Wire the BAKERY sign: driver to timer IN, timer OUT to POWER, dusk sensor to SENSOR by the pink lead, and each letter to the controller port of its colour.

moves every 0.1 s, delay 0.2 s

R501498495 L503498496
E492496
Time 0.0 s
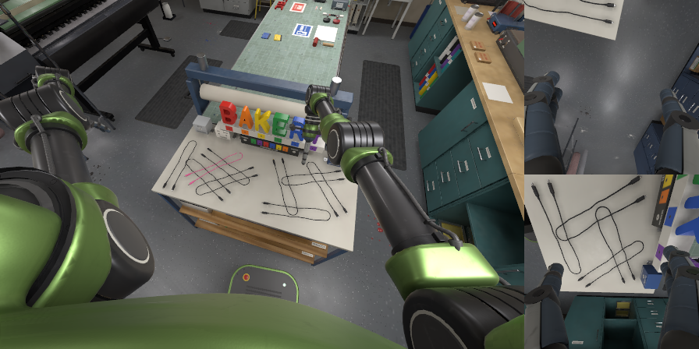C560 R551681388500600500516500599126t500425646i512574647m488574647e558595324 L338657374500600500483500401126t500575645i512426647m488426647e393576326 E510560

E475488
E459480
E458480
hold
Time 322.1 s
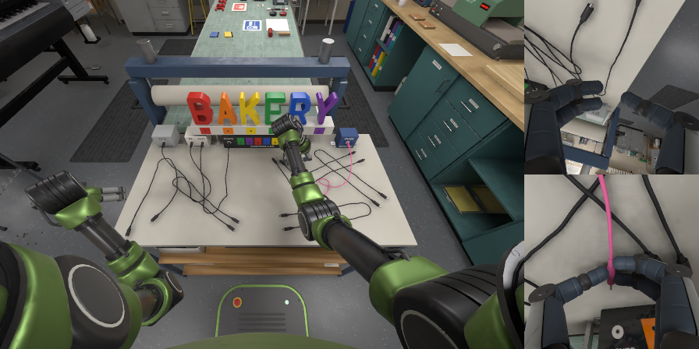C555 R540679390500600506400500505004t500488628i512510630m488509630e544636305 L381649329511587549402519489021t500520630i512482631m488482631e435657259 E500555

R506483512495493511500
R507490515495492512500
R505496512496494509500
hold
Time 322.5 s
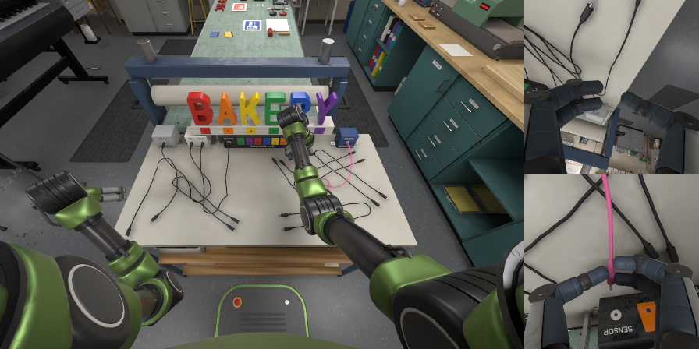C555 R541673392493600503400493500004t500488628i512510630m488509630e546634308 L381649329511587549402519489021t500520630i512482631m488482631e435657259 E500555

R501499502
R501499500
hold
hold
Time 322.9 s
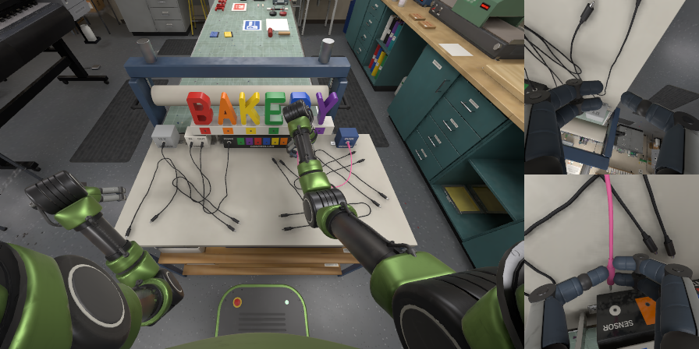C555 R542672395486599499401485496004t500488628i512510630m488509630e548631311 L381649329511587549402519489021t500520630i512482631m488482631e435657259 E500555

R500500507503498500500
R500500514506497500500
R499500520509496500500i500499500
R499500521510496500500
R499501519
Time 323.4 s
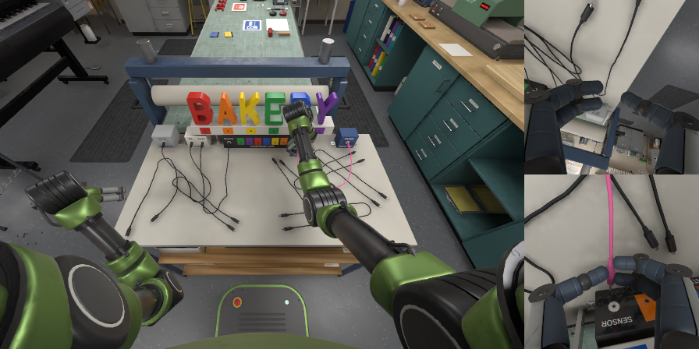C555 R542673398486599502401486493004t500488628i512510630m488509630e548630312 L381649329511587549402519489021t500520630i512482631m488482631e435657259 E500555

R500500516505498500500
R501500512i500498499
R501499509
R501499508
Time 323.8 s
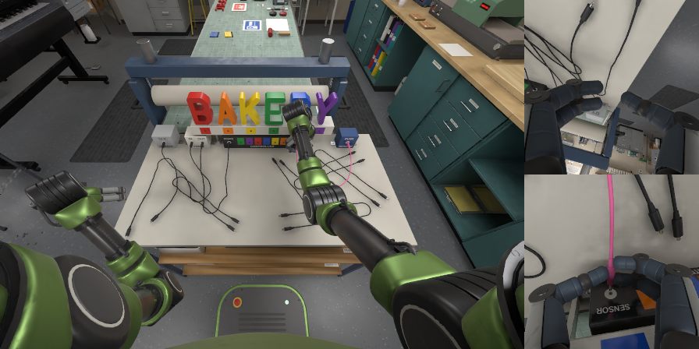C555 R541673405485599509402486489004t500488628i512510630m488509630e547629313 L381649329511587549402519489021t500520630i512482631m488482631e435657259 E500555

R501499507
R501499507
R501499506m500498500
R500498505t500501500
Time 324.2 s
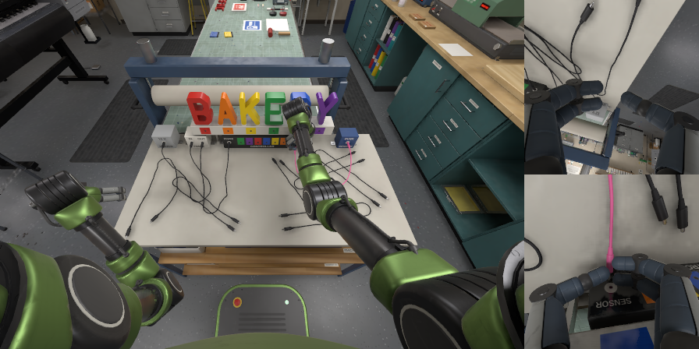C555 R541673407485598509402487489002t500489628i512509630m488508630e547627315 L381649329511587549402519489021t500520630i512482631m488482631e435657259 E500555

Rt500502502i500497501m500497501
Rt500502502
Rt500503502i500496501
Rt500500501i500501500m500500501
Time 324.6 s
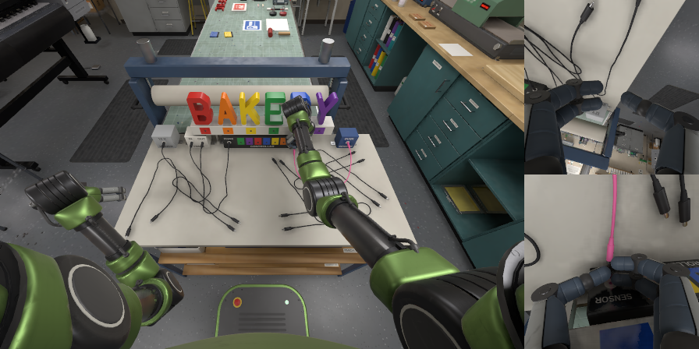C555 R541673409485598509402486489000t500491628i512507630m488505630e547625317 L381649329511587549402519489021t500520630i512482631m488482631e435657259 E500555

Rt500502498i500499499m500498499
Rt500503498i500498499m500497499
Rt500502499i500499500m500499499
Rt500495500i500505500m500506500
Rt500490501i500511501m500512501
Rt500490501i500511501m500512501
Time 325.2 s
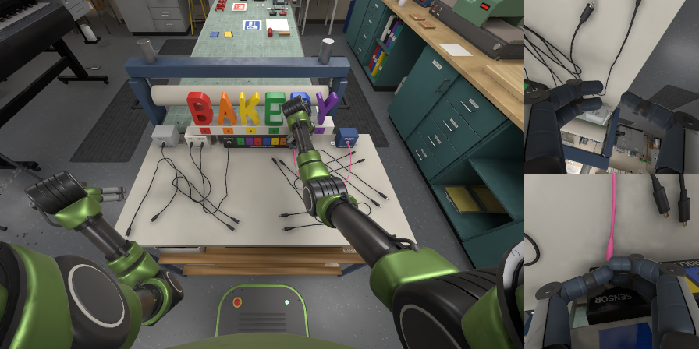C555 R541673409485598509402487489000t500494628i512505630m488503630e547624317 L381649329511587549402519489021t500520630i512482631m488482631e435657259 E500555

Rt500493501
Rm500504500
hold
hold
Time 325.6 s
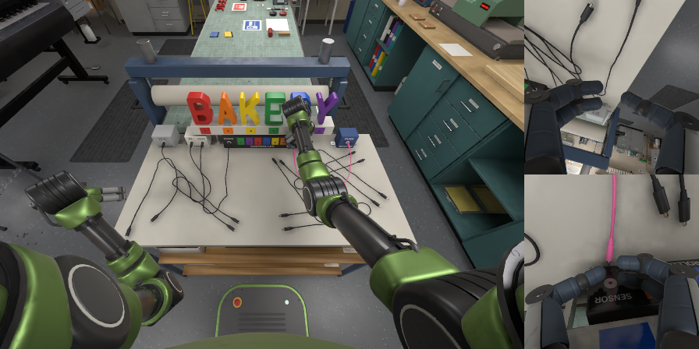C555 R541673409485598509402487489014t500484630i512515631m488515631e547625317 L381649329511587549402519489021t500520630i512482631m488482631e435657259 E500555

hold
R502491496t500498500i500502500m500502500
R503484491500501499500
R501487484498507495500
R497497478497513491500t500497500i500504500m500504500
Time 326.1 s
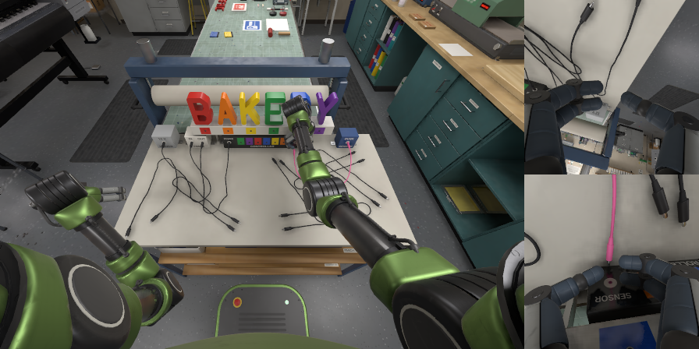C555 R541672409485598509402487489018t500482630i512517631m488517631e547625317 L381649329511587549402519489021t500520630i512482631m488482631e435657259 E500555

R495509478496516489500t500494500i500506500m500506500
R495515482496515489500
R497513489497511493500
hold
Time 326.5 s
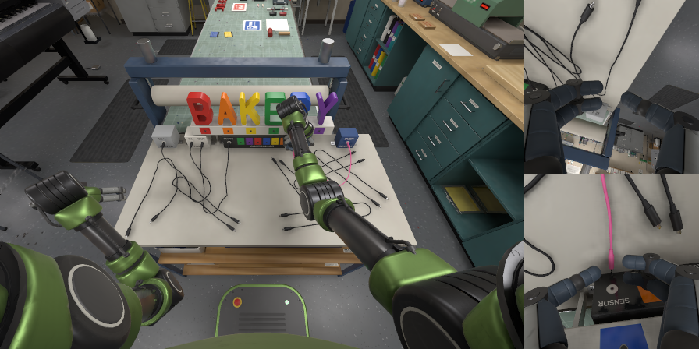C555 R541671403495600508400495501027t500477630i512522631m488521631e545626315 L381649329511587549402519489021t500520630i512482631m488482631e435657259 E500555

hold
R501500498
hold
hold
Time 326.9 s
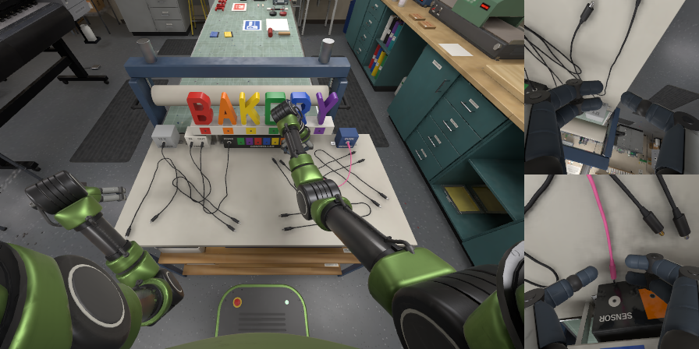C555 R540674401500600506400500509032t500475630i512524631m488524631e543626315 L381649329511587549402519489021t500520630i512482631m488482631e435657259 E500555

R501508499500499500500t500505500i500494500m500495500
R501515499
R501519498t500505500m500495500
R501517499t500502499i500499499m500499499
R501513499t500505498i500497499m500497499
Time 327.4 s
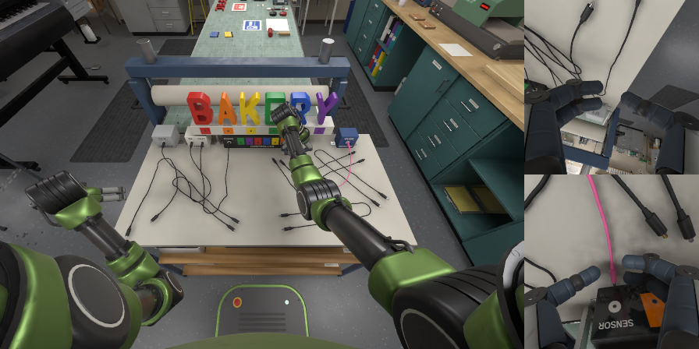C555 R540677401500600506400500508024t500479630i512519631m488520631e543626315 L381649329511587549402519489021t500520630i512482631m488482631e435657259 E500555

R501510499t500502499i500498499m500499499
R501506499t500504498i500496499m500496499
R501504498t500499501i500500501m500500501
Rt500499501i500500501m500500501
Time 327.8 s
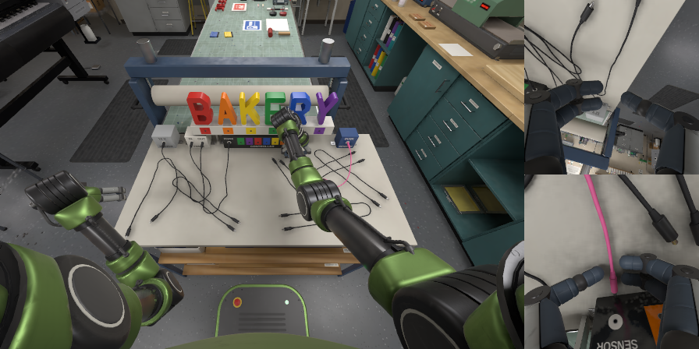C555 R540681401500600506400500508018t500482628i512517630m488518630e543626315 L381649329511587549402519489021t500520630i512482631m488482631e435657259 E500555

hold
Rt500498502i500501500
Rt500503501i500495500m500495500
hold
R500501499t500504501m500495500
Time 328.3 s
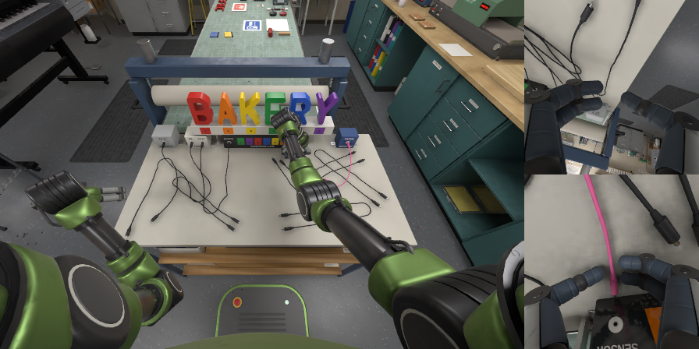C555 R540681401500600506400500508017t500483628i512516630m488517631e543626315 L381649329511587549402519489021t500520630i512482631m488482631e435657259 E500555

Rt500504501i500495500m500495500
Rt500504501i500495500m500495500
Rt500504501i500495500m500495500
Rt500504501i500495500m500495500
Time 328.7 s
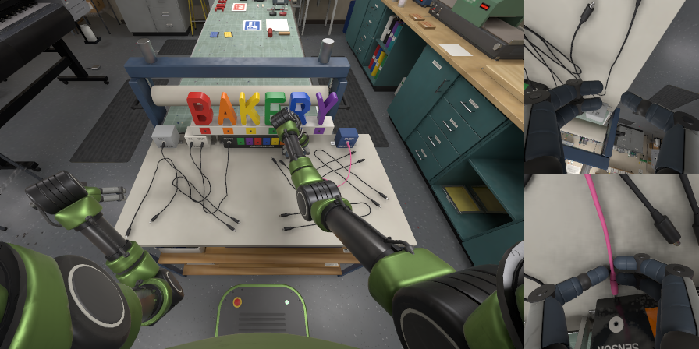C555 R540681401501600506400500508006t500488629i512510631m488511631e543626315 L381649329511587549402519489021t500520630i512482631m488482631e435657259 E500555

Rt500504501i500495500m500499500
Rt500505500i500495499
Rt500505500i500494499
Rt500502499i500498499m500497499
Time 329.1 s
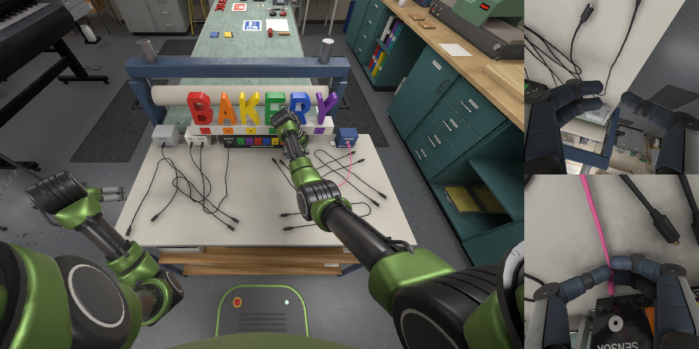C555 R540681401501600506400500508000t500491630i512506632m488508631e543626315 L381649329511587549402519489021t500520630i512482631m488482631e435657259 E500555

Rt500504497i500496497m500495497
Rt500505496i500495496m500494497
Rm500494497
R501501494t500506497i500494497
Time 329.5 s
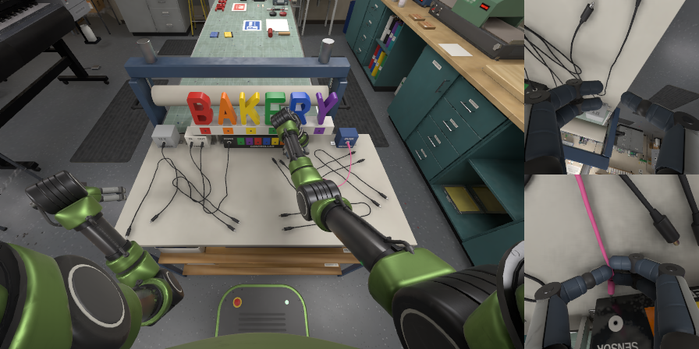C555 R540681401501600506400500508000t500492629i512506631m488508631e543626315 L381649329511587549402519489021t500520630i512482631m488482631e435657259 E500555

R501501487t500506497
R501501480t500507496m500494497
R501500475t500506497m500495498
R501500473t500503498i500496498m500497498
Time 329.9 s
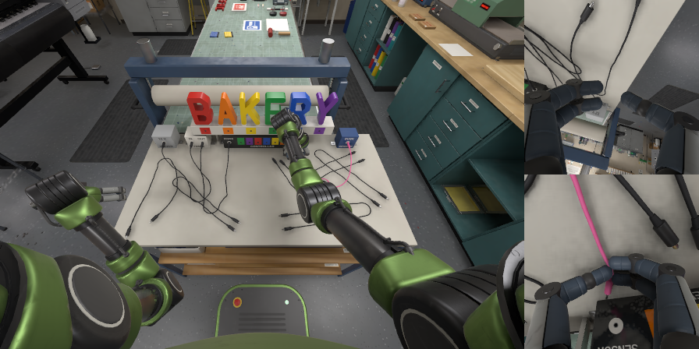C555 R540681399500600506400500508000t500492629i512505631m488507631e543627314 L381649329511587549402519489021t500520630i512482631m488482631e435657259 E500555

R501500473
R501500473
R501500474
R500499474m500497499
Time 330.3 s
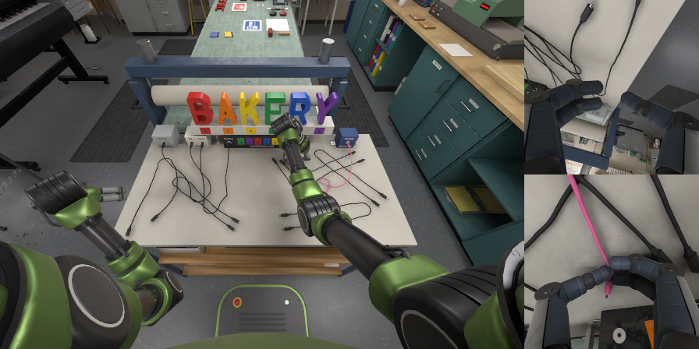C555 R540681392500600506400500508000t500492629i512505631m488507630e544634307 L381649329511587549402519489021t500520630i512482631m488482631e435657259 E500555

R500499475500499500500
R500499479
R501499486
hold
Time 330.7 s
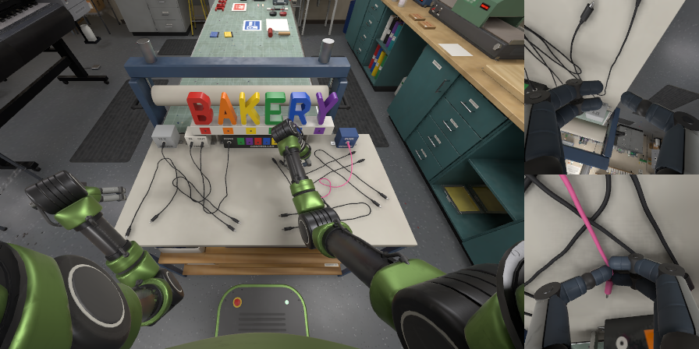C555 R540681384500600506400500508000t500492629i512505631m488507631e545640300 L381649329511587549402519489021t500520630i512482631m488482631e435657259 E500555

hold
hold
hold
Rt500503499i500498499m500498499
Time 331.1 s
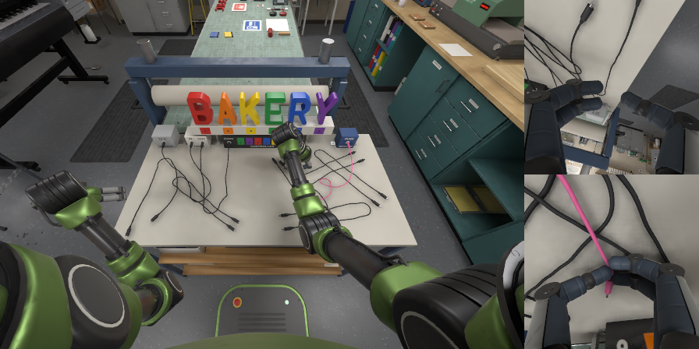C555 R540681382500600506400500507000t500492629i512505631m488507631e545642297 L381649329511587549402519489021t500520630i512482631m488482631e435657259 E500555

R501496500t500500499i500500499m500500499
R501485507502499500500t500490501i500511500m500510500
R501475516503498500500t500481500i500521499m500519499
R502470525502499500500t500475500i500527499m500523500
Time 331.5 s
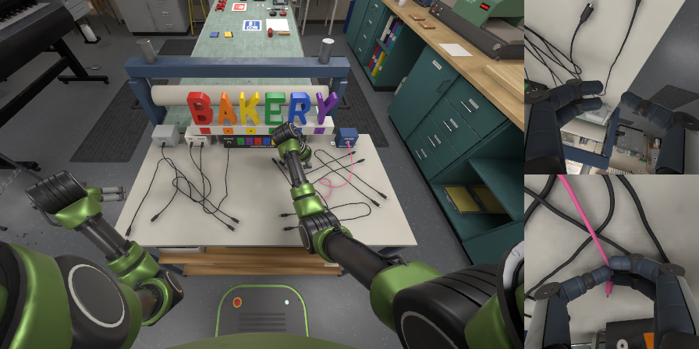C555 R540681382500600506400500507000t500491629i512506631m488507631e545642298 L381649329511587549402519489021t500520630i512482631m488482631e435657259 E500555

R502473529499501500500t500483500i500518500
R502481523t500492500i500509500m500509500
hold
hold
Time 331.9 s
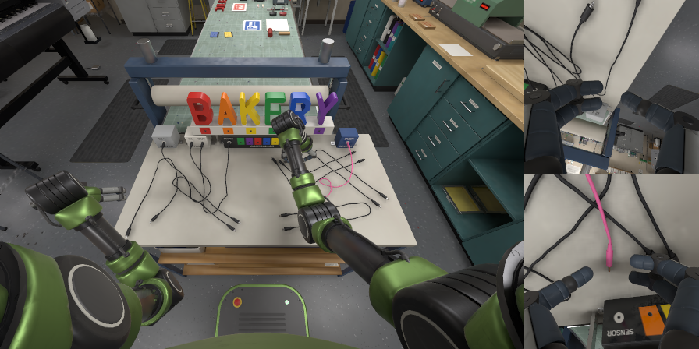C555 R541672389500600507400500507044t500468629i512530630m488529631e544638303 L381649329511587549402519489021t500520630i512482631m488482631e435657259 E500555

hold
R501499499500500500500
hold
hold
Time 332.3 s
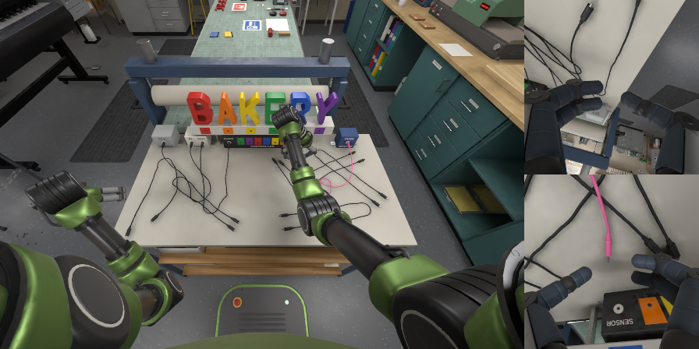C555 R541671391501600506400500507046t500468630i512531630m488531631e544634307 L381649329511587549402519489021t500520630i512482631m488482631e435657259 E500555

R501509493500505500500t500504500i500496500m500496500
R502518488500510500500t500512500i500488500m500488500
R502525485500511500500t500512500i500488500m500488500
R502526488500509500500t500502500i500499500m500499500
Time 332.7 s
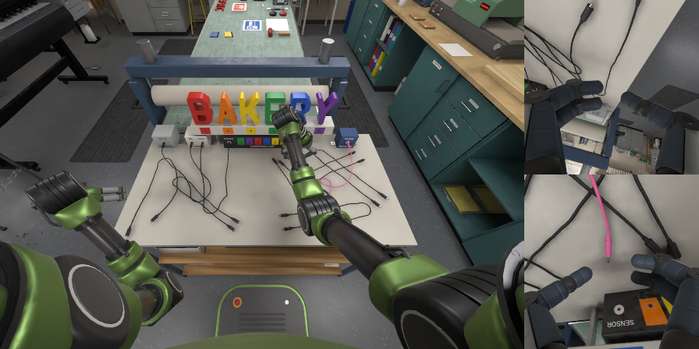C555 R541672391501600506400500510043t500470630i512529630m488529631e544634307 L381649329511587549402519489021t500520630i512482631m488482631e435657259 E500555

R501522492t500505498i500496499m500496499
R501517495t500502500i500499500m500499500
R501511497t500507497i500494498m500494498
R501508498t500509496i500493498m500493498
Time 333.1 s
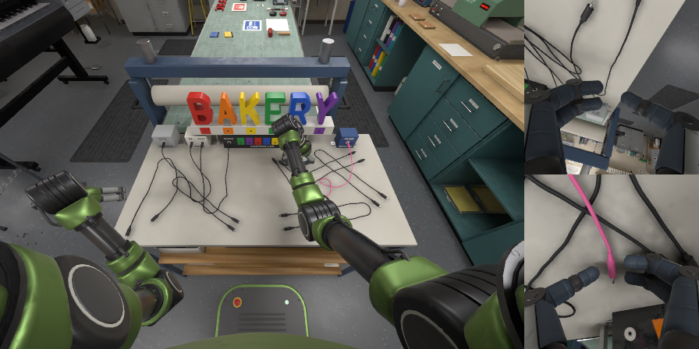C555 R541680388502600506402500519026t500478629i512522630m488522630e544637305 L381649329511587549402519489021t500520630i512482631m488482631e435657259 E500555

R501507498t500501500i500499500m500499500
R501507498t500503500i500498500m500498500
Rt500504499i500496500m500496499
Rt500502500i500498500m500497499
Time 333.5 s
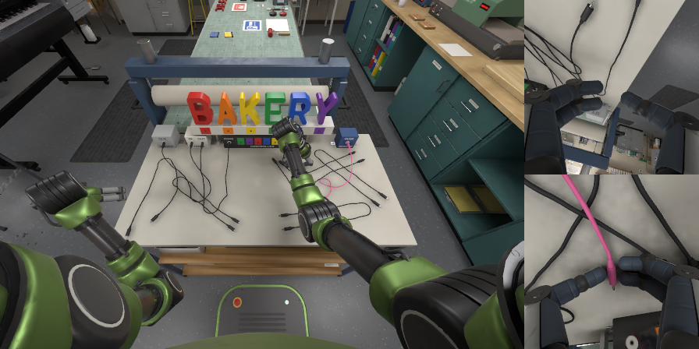C555 R541682387501600506402500519014t500485626i512516628m488517629e545637304 L381649329511587549402519489021t500520630i512482631m488482631e435657259 E500555

R501506498t500500501i500499501m500498500
Rt500498503m500500501
Ri500501503m500501501
Rt500497503
